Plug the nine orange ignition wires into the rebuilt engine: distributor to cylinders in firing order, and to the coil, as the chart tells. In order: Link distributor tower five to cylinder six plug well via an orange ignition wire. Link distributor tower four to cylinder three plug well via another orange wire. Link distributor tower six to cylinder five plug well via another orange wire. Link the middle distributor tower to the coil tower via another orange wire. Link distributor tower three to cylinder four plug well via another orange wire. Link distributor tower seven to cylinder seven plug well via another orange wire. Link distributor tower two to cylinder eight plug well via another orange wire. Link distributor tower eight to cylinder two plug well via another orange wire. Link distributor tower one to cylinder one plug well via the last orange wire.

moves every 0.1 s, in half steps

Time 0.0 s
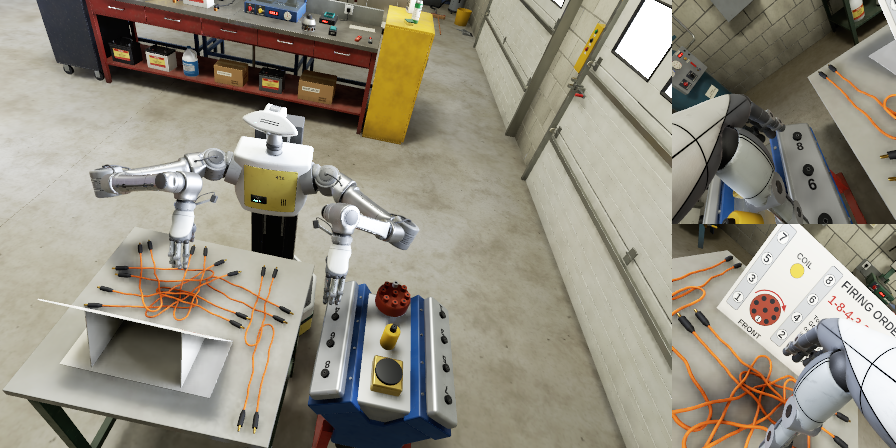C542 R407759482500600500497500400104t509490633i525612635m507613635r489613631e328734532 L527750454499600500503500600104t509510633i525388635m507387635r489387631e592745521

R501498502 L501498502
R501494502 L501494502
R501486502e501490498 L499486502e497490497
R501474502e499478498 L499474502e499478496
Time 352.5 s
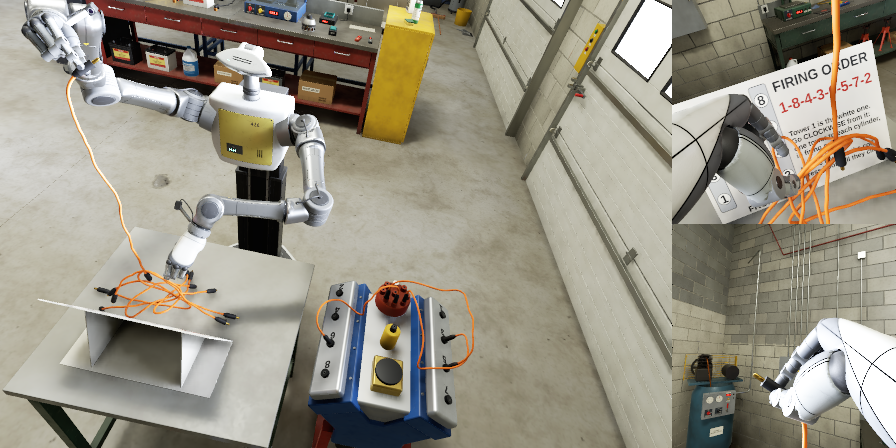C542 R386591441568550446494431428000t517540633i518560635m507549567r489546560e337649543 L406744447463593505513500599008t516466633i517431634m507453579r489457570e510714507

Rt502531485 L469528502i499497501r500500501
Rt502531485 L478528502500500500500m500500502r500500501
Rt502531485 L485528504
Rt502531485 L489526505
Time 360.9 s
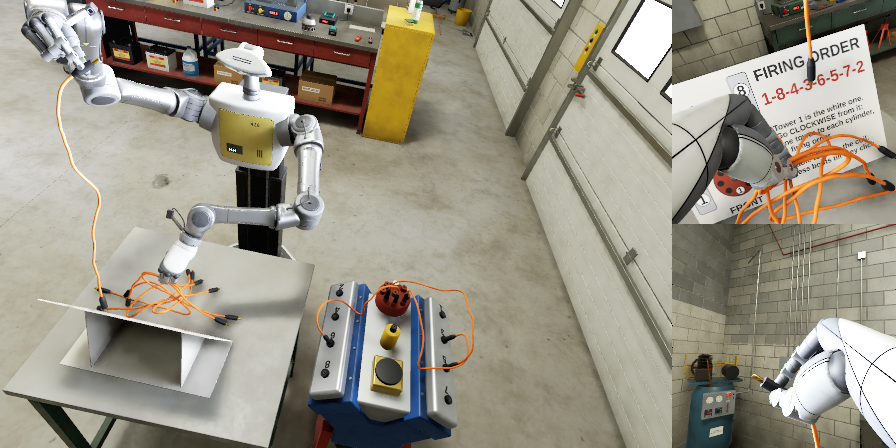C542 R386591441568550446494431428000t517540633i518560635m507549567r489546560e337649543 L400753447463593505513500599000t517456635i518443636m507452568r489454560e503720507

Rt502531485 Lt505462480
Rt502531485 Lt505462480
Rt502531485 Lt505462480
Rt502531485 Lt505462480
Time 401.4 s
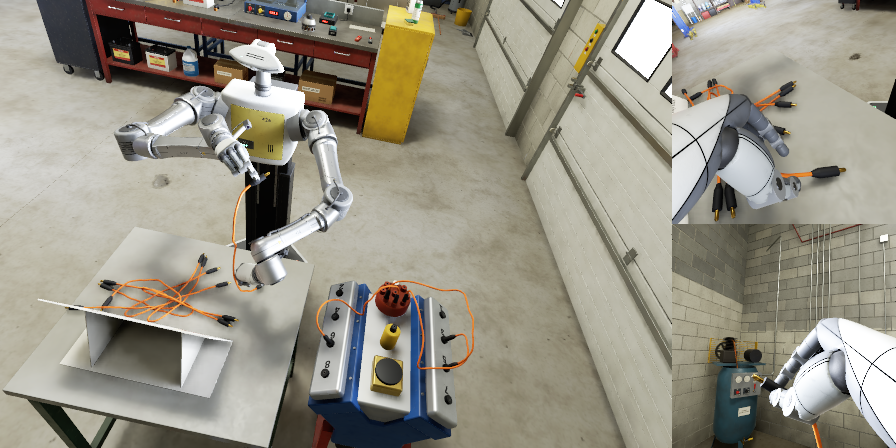C542 R466660462568550446494431428000t517540633i518560635m507549567r489546560e358691536 L464781475513595528594497467016t515472634i516427635m507453580r489457572e526718521

hold
hold
hold
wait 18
L500504508
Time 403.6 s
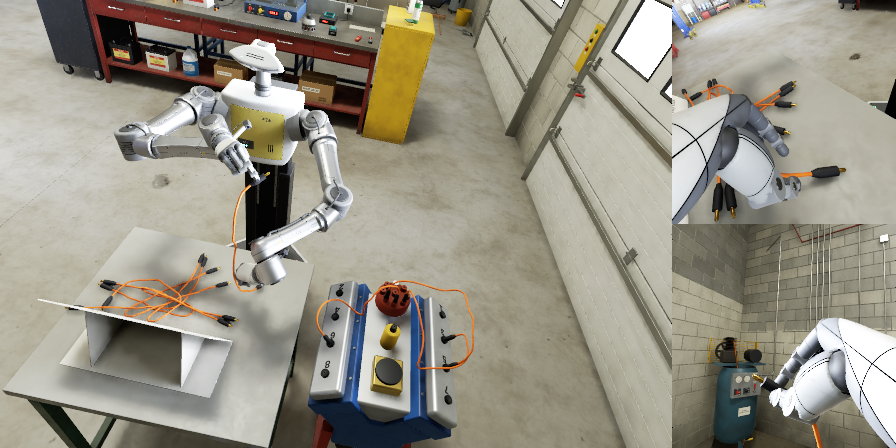C542 R466660462568550447494431428000t517540633i518560635m507549567r489546560e358691536 L464781475513595528594497467016t515472634i516427635m507453580r489457572e526718521

L502512516500504500500
L508524529502508499500
L510534539502512499500
L511542541501514498500e503520505
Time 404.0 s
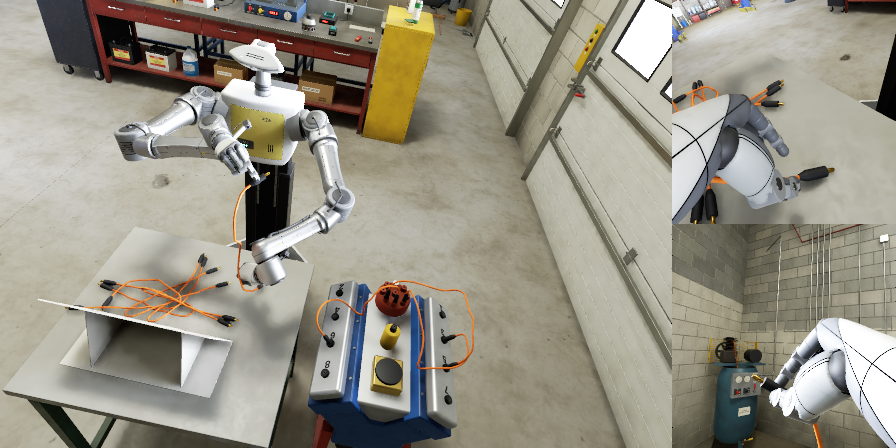C542 R466660462568550447494431428000t517540633i518560635m507549567r489546560e358691536 L465787480515595528592497461016t515472634i516427635m507453580r489457572e529721522

L511544541501512498500
L508542531502510499500
L504538522502506499500
L501534512
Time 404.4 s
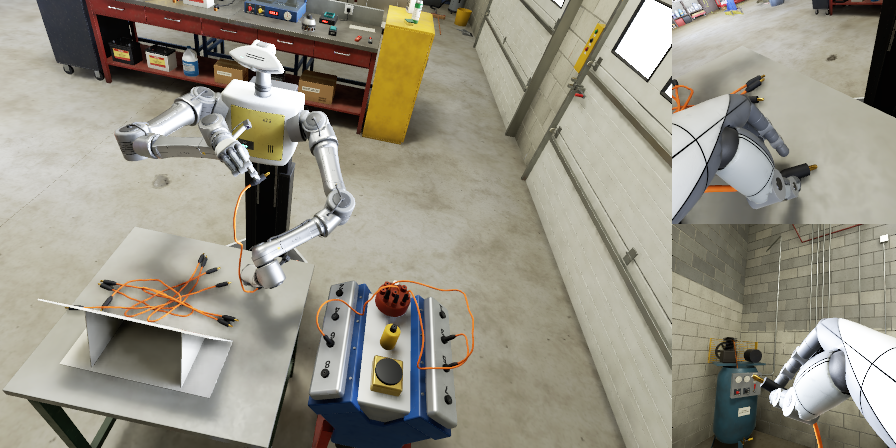C542 R466660462568550446494431428000t517540633i518560635m507549567r489546560e358691536 L467796486517594528590497456016t515472634i516427635m507453580r489457572e530725524

L499526504
L498516501
L498508501
hold
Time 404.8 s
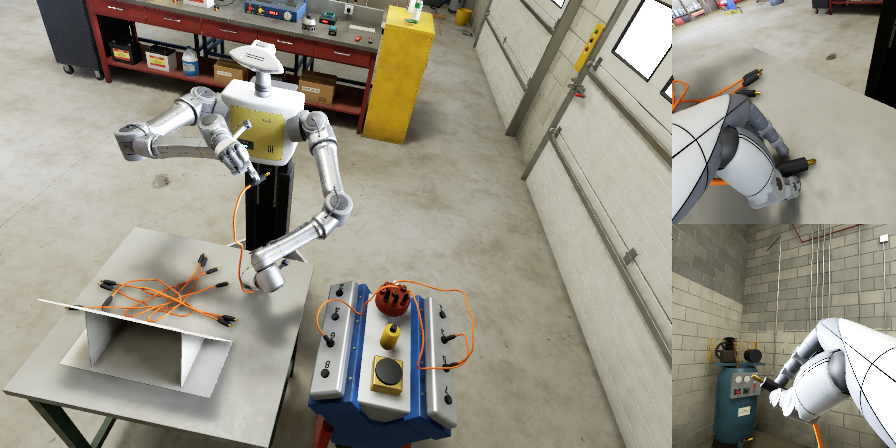C542 R466660462568550446494431428000t517540633i518560635m507549567r489546560e358691536 L467800485518594528590497456016t515472634i516427635m507453580r489457572e529728524

hold
hold
hold
hold
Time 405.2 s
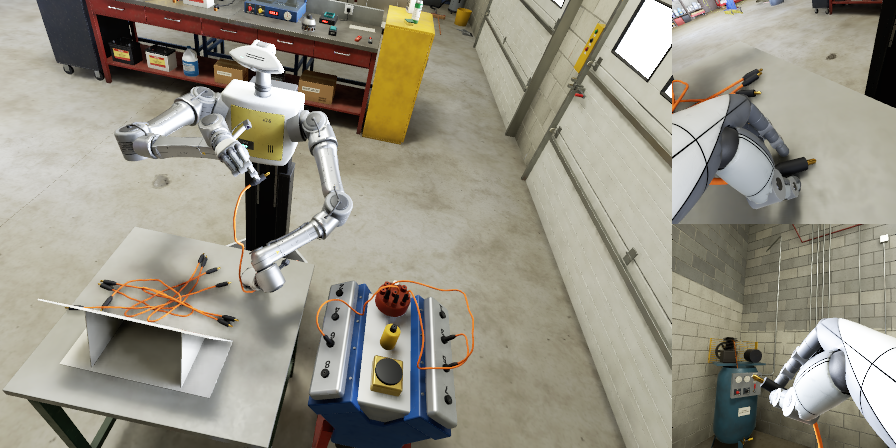C542 R466660462568550447494431428000t517540633i518560635m507549567r489546560e358691536 L467800485518594528590497456016t515472634i516427635m507453580r489457572e529728524

L501498502
hold
hold
hold
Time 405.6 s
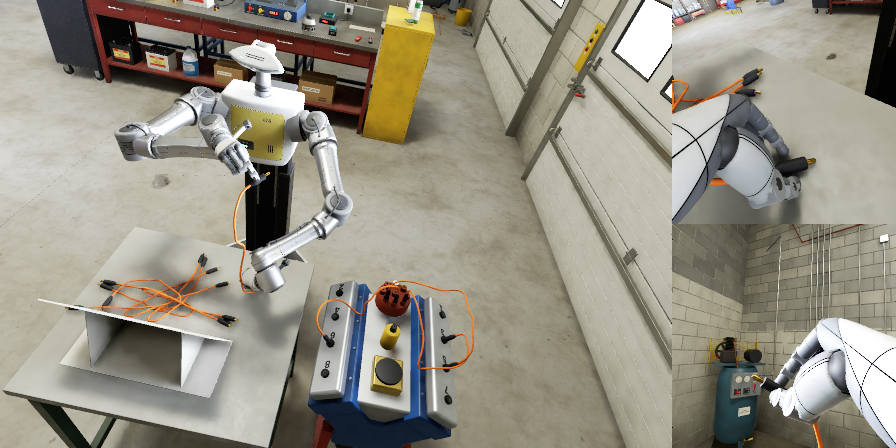C542 R466660462568550447494431428000t517540633i518560635m507549567r489546560e358691536 L467800485518594528590497456016t515472634i516427635m507453580r489457572e529728524

Lt500501500
Lt500498501i500504500
Lt500497501i500505500
Lt501496500i500505500
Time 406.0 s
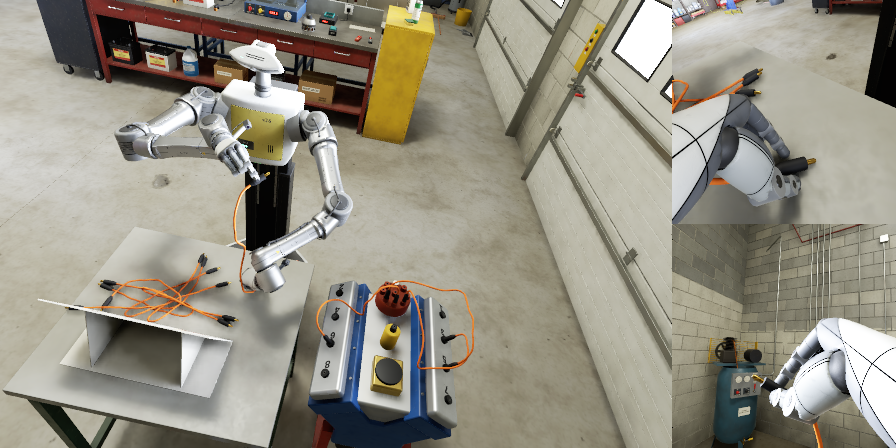C542 R466660462568550447494431428000t517540633i518560635m507549567r489546560e358691536 L467800485518594528590497456013t515470635i516431635m507453580r489457572e529728524

Lt501495500i500505500
Lt501495500i501505500
Li501505500
Lt501495500i501505500
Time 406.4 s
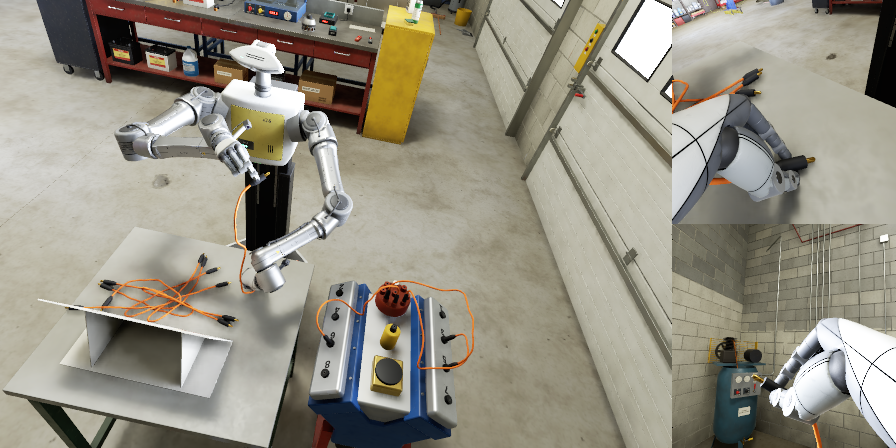C542 R466660462568550447494431428000t517540633i518560635m507549567r489546560e358691536 L467800485518594528590497456005t516466635i517436636m507453580r489457572e529728524

Lt500499500
Lt501490497i501510497m500500499r500500499
Lt503476491i504523490m500500496r500500497
Lt504465484i506533482
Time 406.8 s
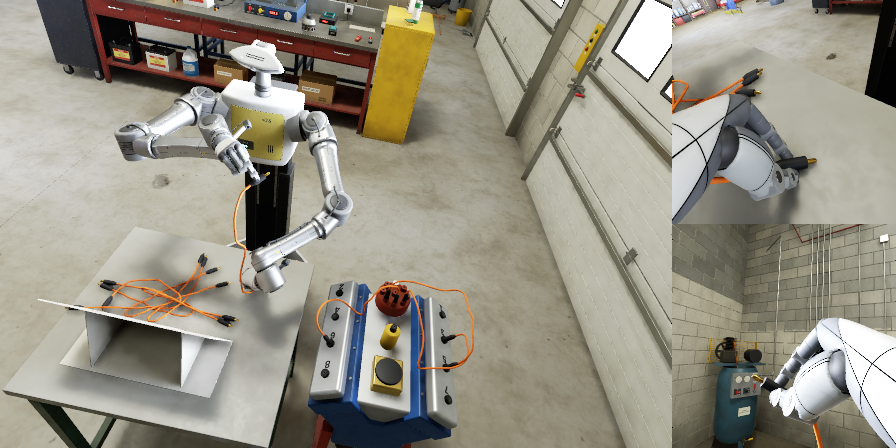C542 R466660462568550447494431428000t517540633i518560635m507549567r489546560e358691536 L467800485518594528590497456001t516463634i521439635m507453578r489457570e529728524

Lt505463483i506534481m500500496r500500497
Lt504465484m500500497r500500497
Lt504466484m500500497r500500497
Lt504466484i506531483m500500497r500500497
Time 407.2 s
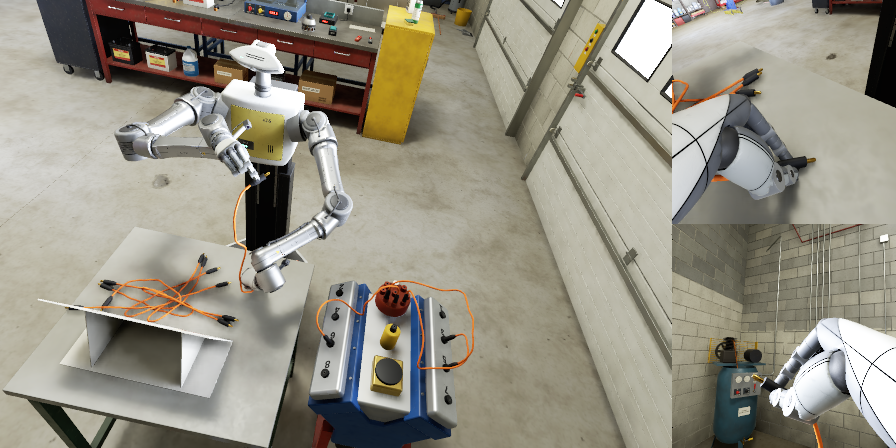C542 R466660462568550447494431428000t517540633i518560635m507549567r489546560e358691536 L467800485518594528590497456000t517461634i518441634m507453574r489457566e529728524

Lt504466484m500500497r500499497
Lt504466484m500500497r500499497
Lt504466484i506532483m500500497r500499497
L499498504t504466484m500500497r500499497
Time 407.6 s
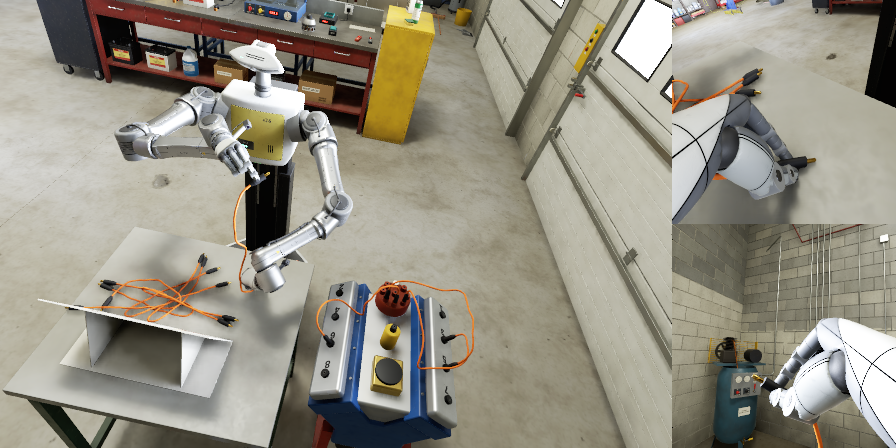C542 R466660462568550447494431428000t517540633i518560635m507549567r489546560e358691536 L467800485518594528590497456000t517461634i518441635m507453570r489455562e529728524

Lt504466483i506532482m500499497
L499494502t504466484r500499499
L499488502t504466484r500498499
L499474502t504466484
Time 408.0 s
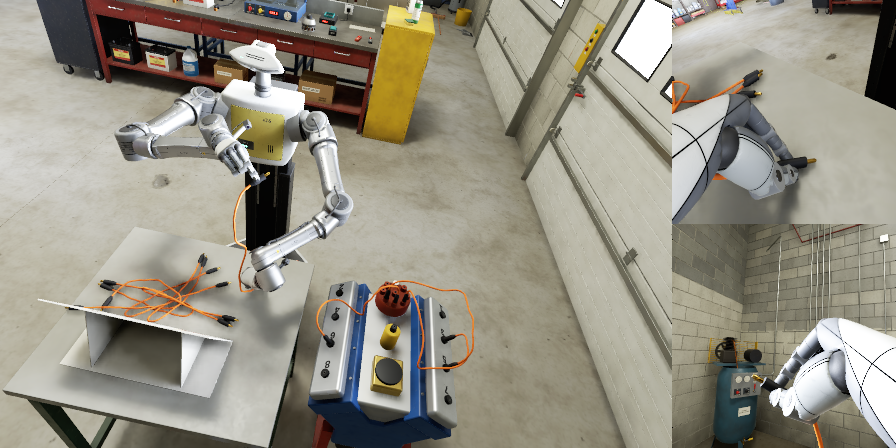C542 R466660462568550447494431428000t517540633i518560635m507549567r489546560e358691536 L467798485518594528590496456000t517461634i518441635m507452568r489454560e529727524

L499460504t504466483
L499458504t504466483
L499468502t504466483
L501480502t504466484e492486494
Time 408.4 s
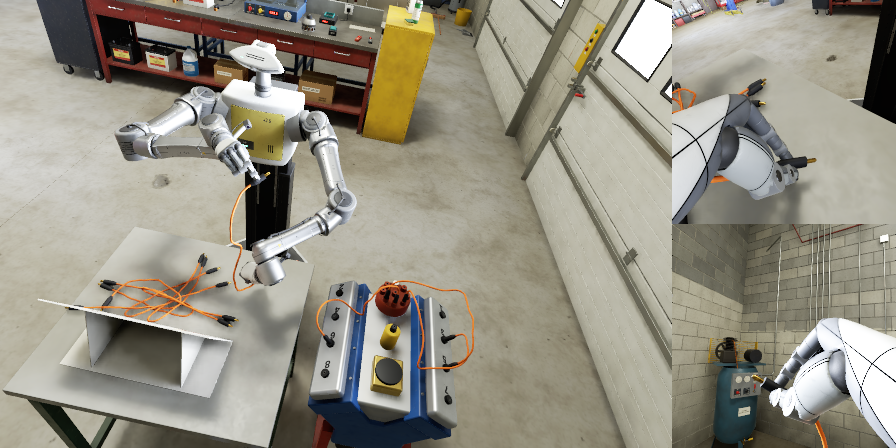C542 R466660462568550446494431428000t517540633i518560635m507549567r489546560e358691536 L467791486517594528590497456000t517461634i518441635m507452568r489453560e531724524

Lt504466484
R499498502 Lt504466484
Lt504466484
Lt504466484
Lt504466484
Lt504466484
R495504505501498504500 Lt504466484
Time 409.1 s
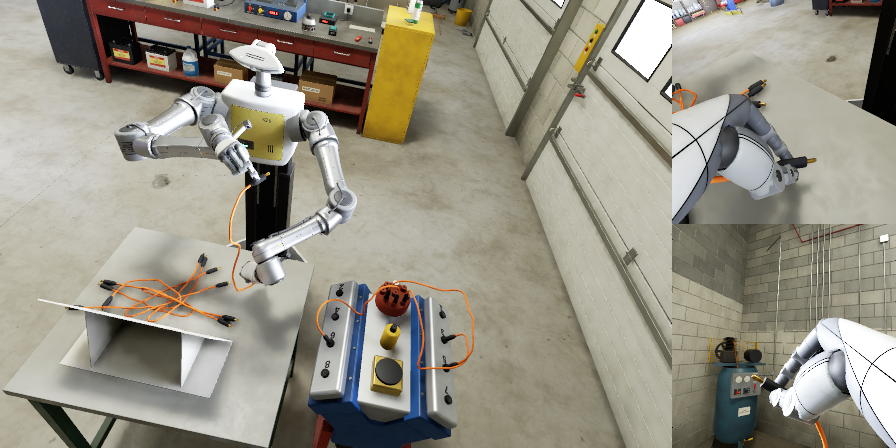C542 R466660462568550446494431428000t517540633i518560635m507549567r489546560e358691536 L467791486517594528590497456000t517461634i518441635m507452568r489453560e531722523

R493512506504498509500 Lt504466484
R488524509509496518500 Lt504466484
R483534513513494526500 L499496502t504466484
R479542516514492531500 L499486502499502504500t504466484
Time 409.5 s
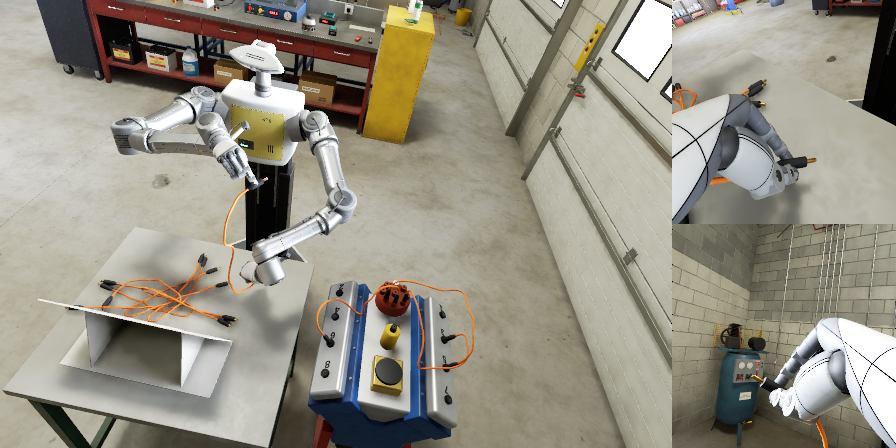C542 R464664463564558450502434425000t517540633i518560635m507549567r489546560e354686538 L467791485517594528590497456000t517461634i518441635m507452568r489453560e531722523

R477544514515492533500 L501474502498504509500t504466484
R479546514517490533500e479436522 L504452501494504516500t504466484
R481546513518490530500 L506434500492506525500t504466484
R481546515516488531500 L508420500492506531500t504466484
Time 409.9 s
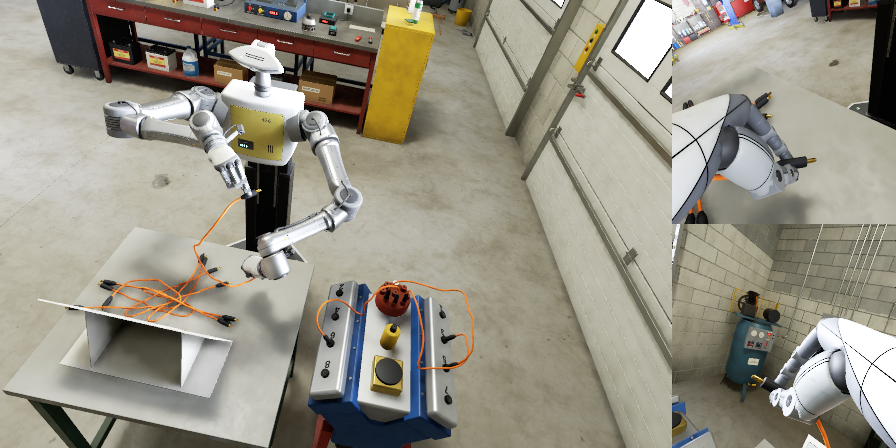C542 R459676466550578463523446419000t517540633i518560635m507549567r489546560e349674542 L467782485508597524588505453000t517461634i518441635m507452568r489453560e537720525

R481548515516486531500 L508416498492508531500t504466484
R479546514518486530500 L507416496492508531500t504466484e532480510
R478546512518484530500 L505416497492508533500t504466484e527480508
R478548512516482529500 L506416498492508533500t504466484
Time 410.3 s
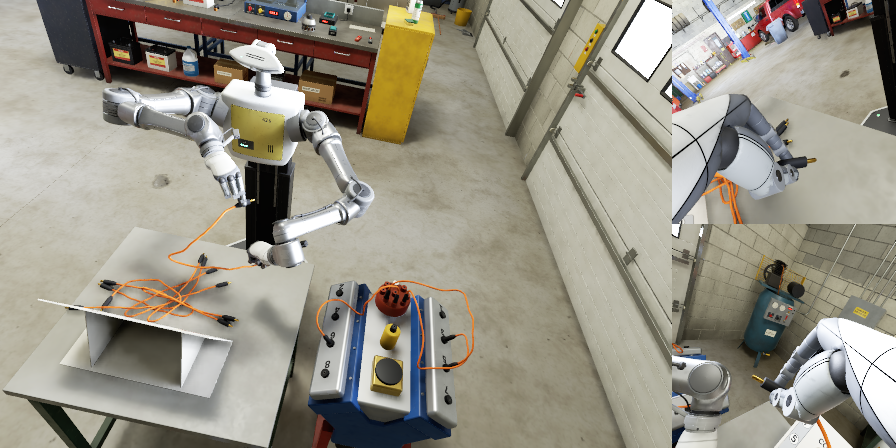C542 R455688469535591477542463417000t517540633i518560635m507549567r489546560e349665545 L468765484486598517582520447000t517461634i518441635m507452568r489453560e546716527

R479548514513480528500 L506416498492508533500t504466484
R477546516513478528500 L506418498492506533500t504466484
R475542517513476526500 L506418498492508531500t504466484
R470536520510474522500 L509420494492508531500t504466484e507490502
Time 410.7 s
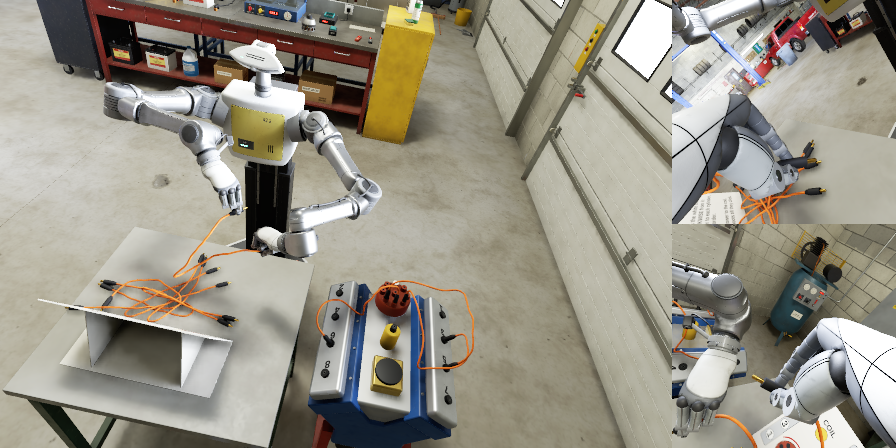C542 R450698472519598490560480423000t517540633i518560635m507549567r489546560e350662546 L468748483465593511573534441000t517461634i518441635m507452568r489453560e551714530

R463530524507472521500 L509422487492508533500t504466484e499490498
R456522528502470516500e481504507 L511424479492508533500t504466484e490490492
R455516532497468513500 L514426474492508531500t504466484
R453514535492468510500 L513428472493508531500t504466484
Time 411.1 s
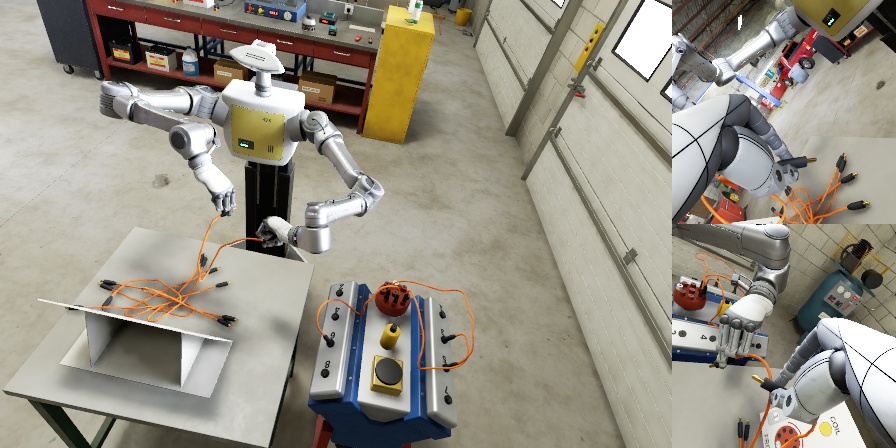C542 R441704477509599495577490437000t517540633i518560635m507549567r489546560e345662548 L471731478445583507560545434000t517461634i518441635m507452568r489453560e552711530

R451516535487468507500 L512432474493506529500t504466484
R449516534485468504500 L509448479493506522500t504466484
R447516536482470501500 L507464486496504516500t504466484
R447516536479472499500 L501482496498502509500t504466484
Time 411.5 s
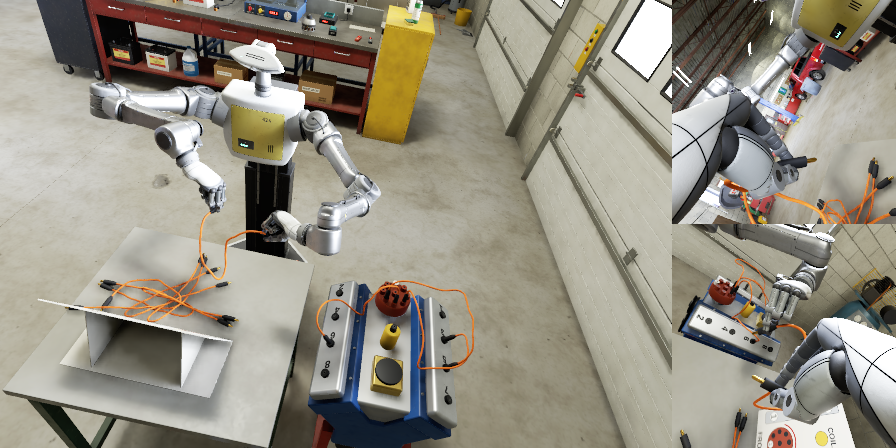C542 R431707483508599485590486458000t517540633i518560635m507549567r489546560e333668553 L473720473432573506549551430000t517461634i518441635m507452568r489453560e548710528

R447516536475474498500 L498492501t504466484
R448516538474474496500e441530544 Lt504466484
R450516538474476496500 Lt504466484
R450518538472478497500 L499498504t504466484
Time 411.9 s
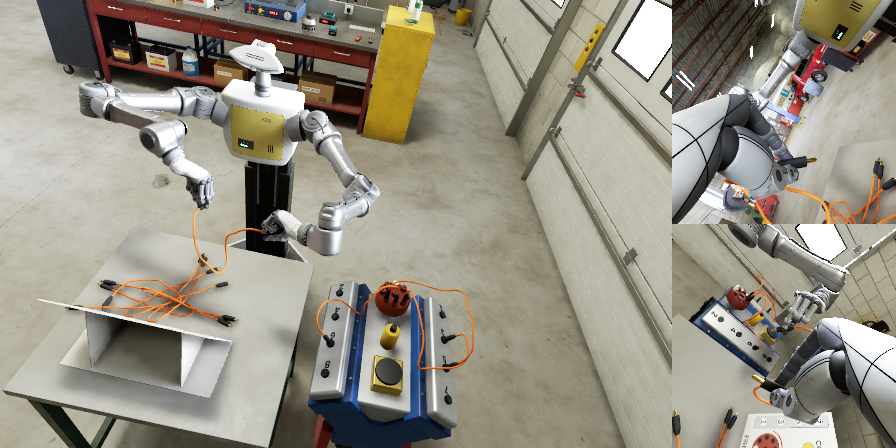C542 R420711489514594469595479478000t517540633i518560635m507549567r489546560e320673563 L473719472431572506548552429000t517461634i518441635m507452568r489453560e548710527

R449518536470480495500 Lt504466484
R449520536470480495500 Lt504466484
R449520536470482495500 Lt504466484
R449520536470484495500 Lt504466484
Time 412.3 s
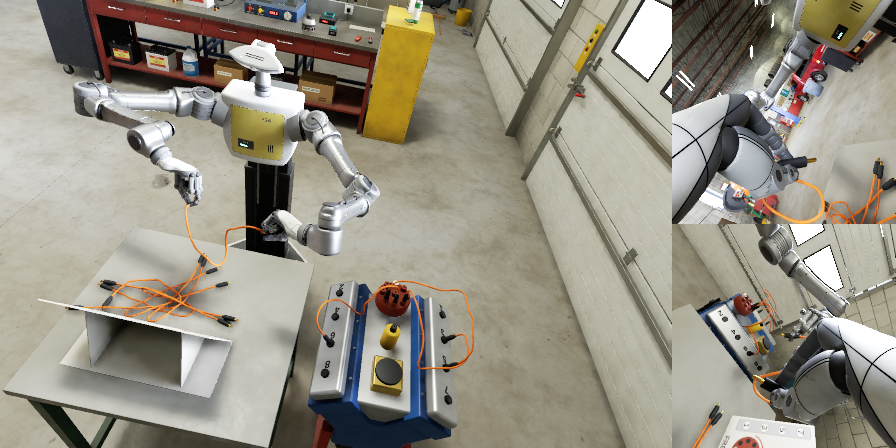C542 R411714495521586453596473495000t517540633i518560635m507549567r489546560e308680576 L473719473431572506548552429000t517461634i518441635m507452568r489453560e548710527

R449518536468484496500 Lt504466484
R451518535468486496500 Lt504466484
R455520534470486495500 Lt504466484
R465516526477490498500e481518544 Lt504466484
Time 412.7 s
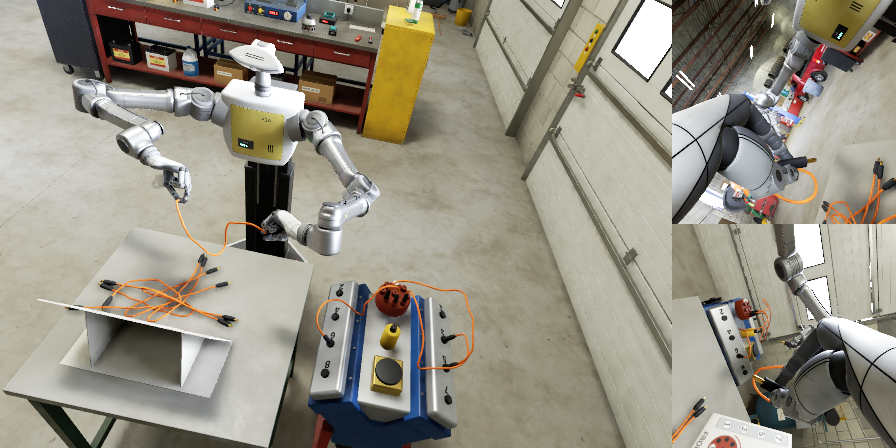C542 R400718502531570436595471514000t517540633i518560635m507549567r489546560e299686591 L473719473431572506548552429000t517461634i518441635m507452568r489453560e548710527

R477510516485494500500 Lt504466484
R490504509494496500500 Lt504466484
Lt504466484
R502498501500500500500 Lt504466484
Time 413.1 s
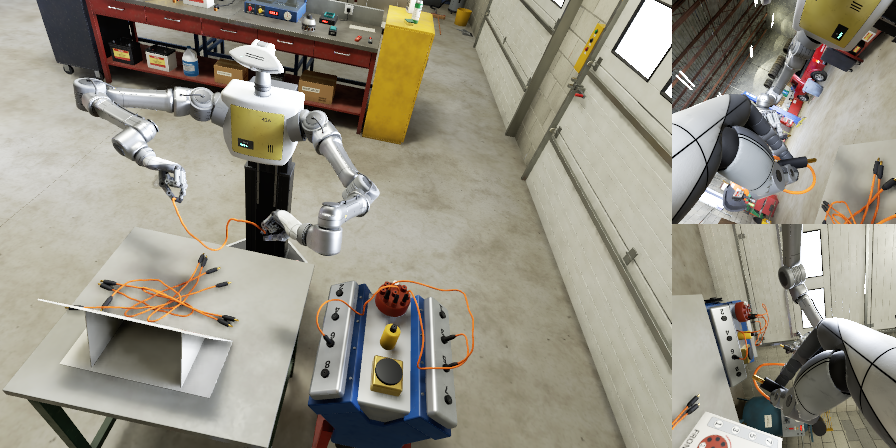C542 R397719504534565432594471519000t517540633i518560635m507549567r489546560e297687596 L473719473431572506548552429000t517461634i518441635m507452568r489453560e548710527

Lt504466484
Lt504466484
Lt504466484
Lt504466484
R502500501 Lt504466484
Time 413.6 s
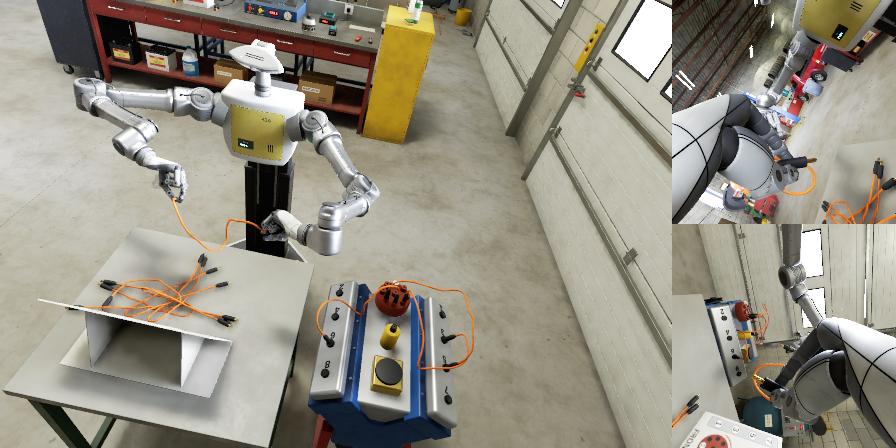C542 R397719503534565432594471519000t517540633i518560635m507549567r489546560e297687596 L472719473431572506548552429000t517461634i518441635m507452568r489453560e548710527

R504500501 Lt504466484
Lt504466484
Lt504466484
Lt504466484
Lt504466484
Lt504466484
Lt504466484
Lt504466484 B500503500
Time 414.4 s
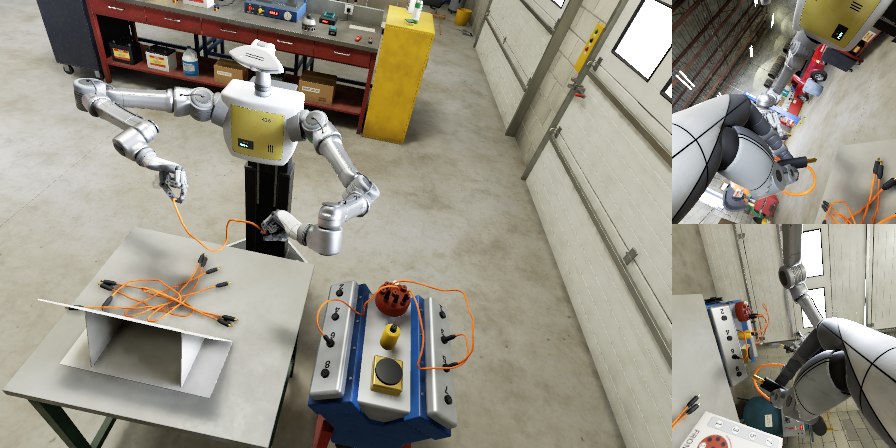C542 R397719503534565432594471519000t517540633i518560635m507549567r489546560e297687595 L473719473431572506548552429000t517461634i518441635m507452568r489453560e548710527

Lt504466484 B500509500
Lt504466484 B500518500
Lt504466484 B500527500
Lt504466484 B501535500
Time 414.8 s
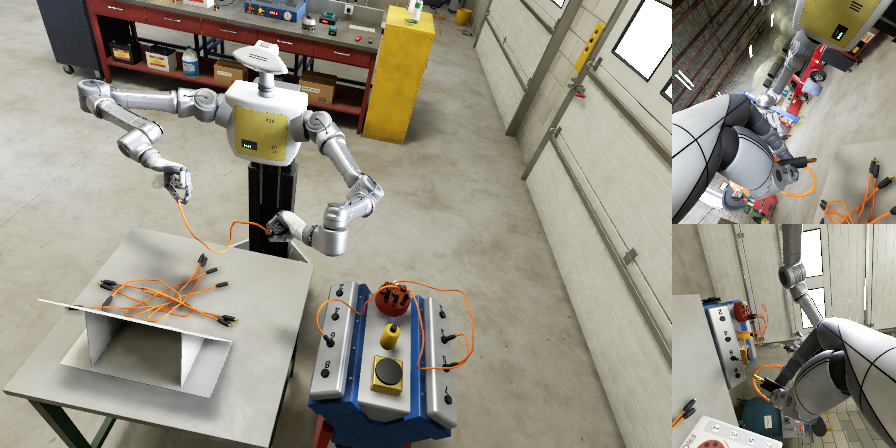C542 R403719502534565432594471519000t517540633i518560635m507549567r489546560e304687594 L478719472432573506548552429000t517461634i518441635m507452568r489453560e554710527

Lt504466484 B501543500
Lt504466484 B501551500
Lt504466484 B501558500
Lt504466484 B502563501
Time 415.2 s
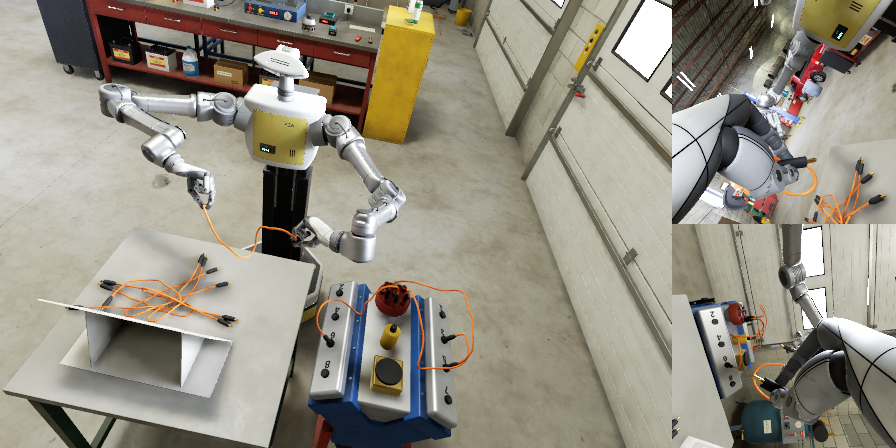C542 R423719499534565432594471519000t517540633i518560635m507549567r489546560e324687591 L499719469431572506548552429000t517461634i518441635m507452568r489453560e574710523

Lt504466484 B502567501
Lt504466484 B502570500
Lt504466484 B501573500
Lt504466484 B501574500
